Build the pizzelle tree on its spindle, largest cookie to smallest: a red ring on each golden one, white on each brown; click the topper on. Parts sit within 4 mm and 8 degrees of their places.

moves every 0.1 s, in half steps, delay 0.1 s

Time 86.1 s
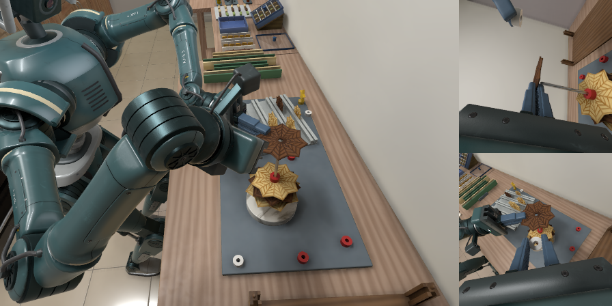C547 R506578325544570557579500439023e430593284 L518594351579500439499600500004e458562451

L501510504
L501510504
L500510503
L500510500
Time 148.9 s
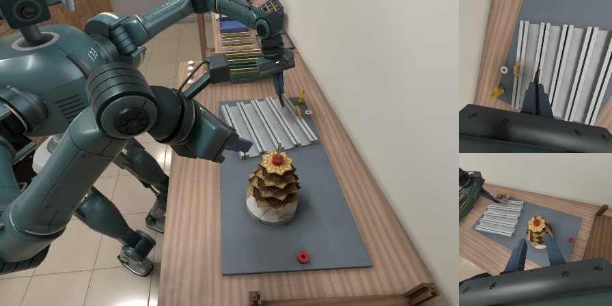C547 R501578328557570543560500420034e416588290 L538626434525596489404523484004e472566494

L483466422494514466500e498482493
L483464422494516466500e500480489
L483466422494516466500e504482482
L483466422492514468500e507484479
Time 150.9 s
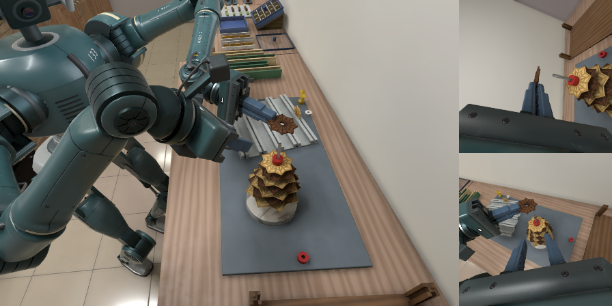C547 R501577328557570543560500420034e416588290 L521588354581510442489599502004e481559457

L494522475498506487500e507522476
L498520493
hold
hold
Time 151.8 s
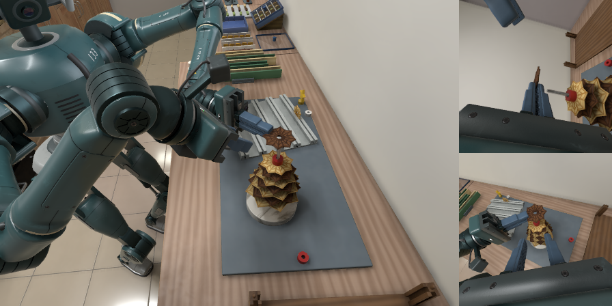C547 R501577328557570543560500420034e416588290 L519591347579500438500600500004e483563451

L504510507
L503508506
L501510504
L503510506
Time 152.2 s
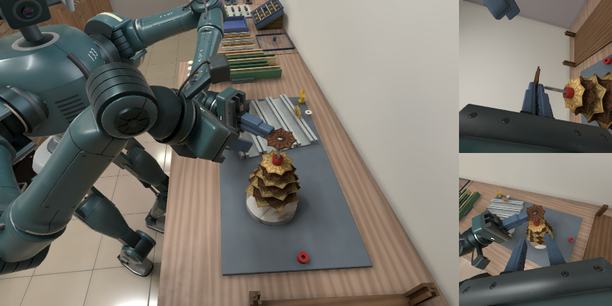C547 R501578328557570543560500420034e416588290 L520593349579501438500600501004e483564452

L503510506
L503510506
L504510504
L504510504
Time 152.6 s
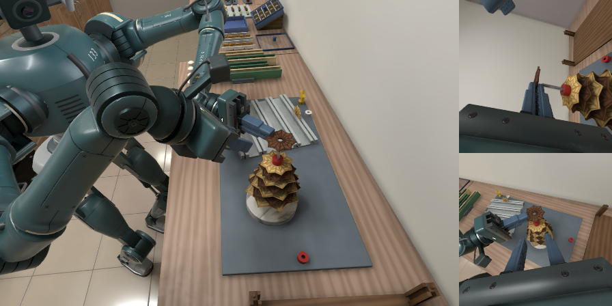C547 R501578328557570543560500420034e416588290 L520595350579501438500600500004e484566453

L503510503
L500512503
L501512501
L500512500
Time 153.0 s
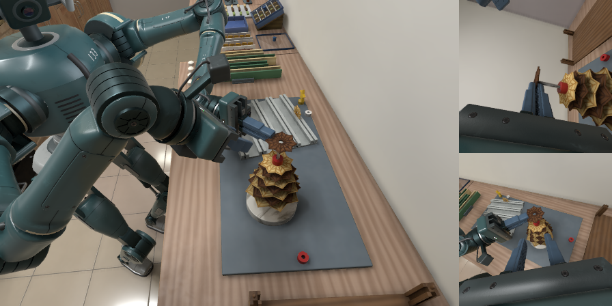C547 R501578328557570543560500420034e416588290 L521597350579500438500600500004e484567453

L500510500
L500506500
hold
hold
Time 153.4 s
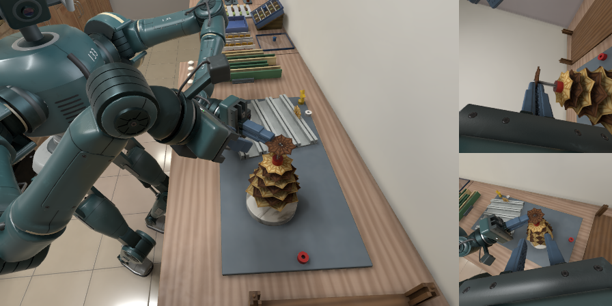C547 R501578328557570543560500420034e416588290 L521599350579501438500600501004e484569453

hold
L500512500e500502494
L500524500e501508490
L500536500
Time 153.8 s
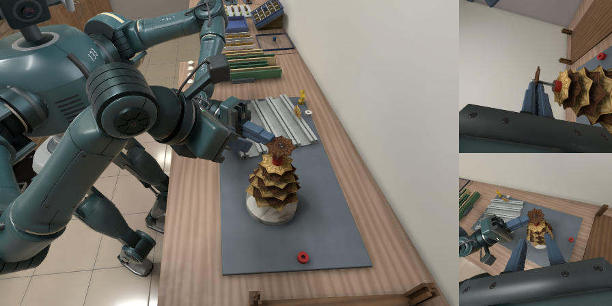C547 R501578328557570543560500420034e416588290 L521601350579501438500600501004e484569453

L500540500
L500536500
L500524500
L500510500
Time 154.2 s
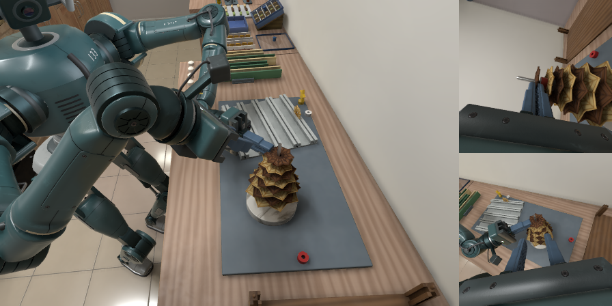C547 R501578328557570543560500420034e416588290 L521608350579500438500600500004e485574451

L500504500
hold
hold
L500500500500500500507
hold
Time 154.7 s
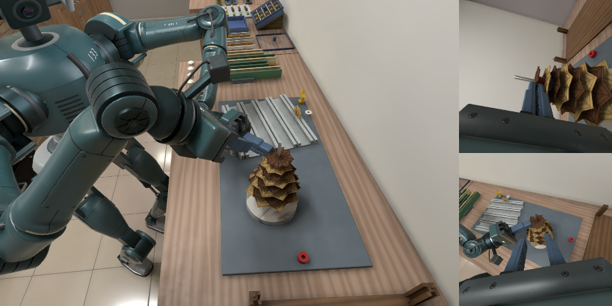C547 R501578328557570543560500420034e416588290 L521609350579500438500600500004e485574451

hold
hold
L492500506
L479500516
L474502536503498503524e497486523
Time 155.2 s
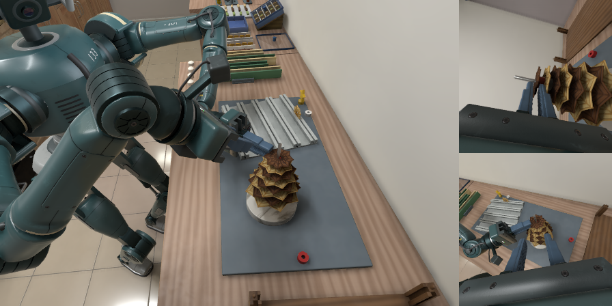C547 R501578328557570543560500420034e416588290 L520609351579501438500600501011e485574451

L481506554510496507500
L497512567519494512500
L521518570524492518500
L536518569529492522500
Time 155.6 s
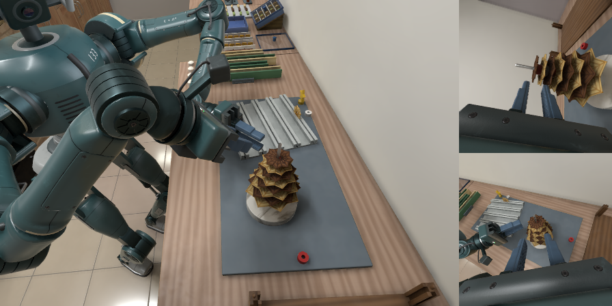C547 R501578328557570543560500420034e416588290 L516610361580509441495600507028e485571459

L542518566529492522500e479452547
L542518566529492522500e479462544
L542516566529492522500e482478541
L543518564529492522500e485488538
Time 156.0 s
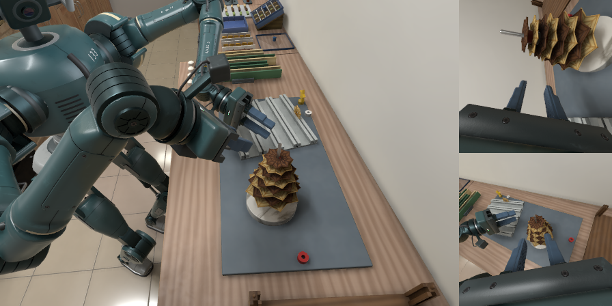C547 R501577328557570543560500420034e416588290 L525614375580533450479594527035e481563470

L542516563530490521500e488490530
L540516562530490521500e490494521
L540514562530492521500e493496516
L539514560529492522500e496498510
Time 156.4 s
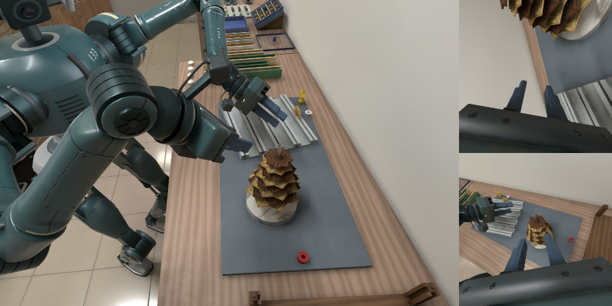C547 R501578328557570543560500420034e416588290 L533617389576554464462582544035e478561477

L538512559531490522500e500504506
L536512557531490522500e503500494
L535514556530492521500e503494486
L538512556530492521500e503490480
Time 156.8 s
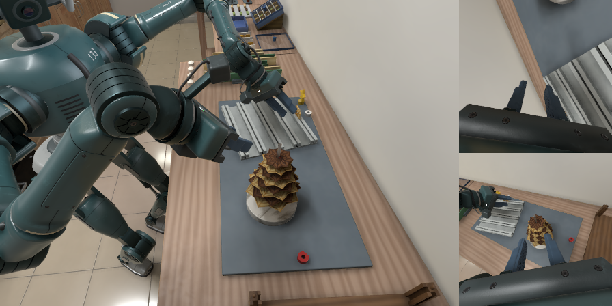C547 R501577328557570543560500420034e416588290 L541620401567572483447563556035e478561478

L536510555530492521500e507494470
L535508550530490521500
L533510549530490521500
L533510549529492522500
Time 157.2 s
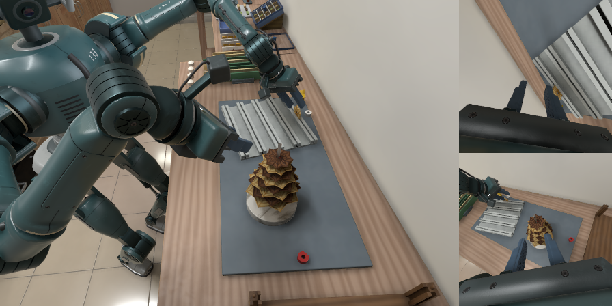C547 R501578328557570543560500420034e416588290 L549622413555583503435541564035e479559473

L535510550529492522500
L539520555530492521500e519534452
L543538562530492521500
L545558563523492517500
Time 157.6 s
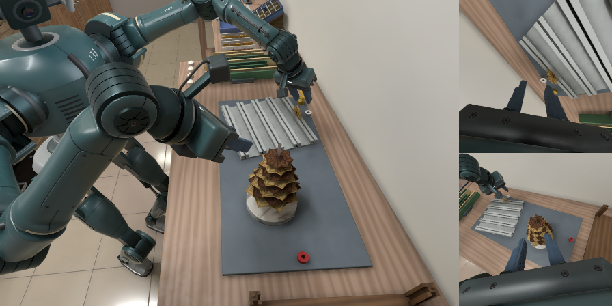C547 R501577328557570543560500420034e416588290 L556625423541588524427516566035e482563463

L543570556516494510500
L535568545510498504500
L526554531
L514532517
